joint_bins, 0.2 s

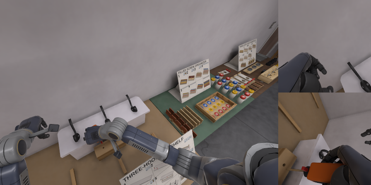R joints -2 25 -53 90 26 -57 -56, 429 150 1097, 55 8 -83, -18 98 -2, 34, tips -2 21 122, 22 68 125, 6 72 125, -12 64 121, -26 68 109. L joints 85 16 -67 128 7 -82 11, 437 341 1216, 24 9 -97, -91 -33 -25, 18, tips 15 -23 125, 15 -70 125, 6 -43 74, -10 -40 66, -21 -40 59. Torso joints 844. Base. Camera 112 -14 1707, 69 -14 -71, -20 -98 0

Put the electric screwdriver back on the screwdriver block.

128 127 128 126 127 131 127 51 128 128 128 128 128 128 128 128 128 128 128 128 128 128 128 128 128 128 128 128 128 128 50 128 128 128 128 128 128 128 128 128 128 128 128 128 128 128 128 128 128 128
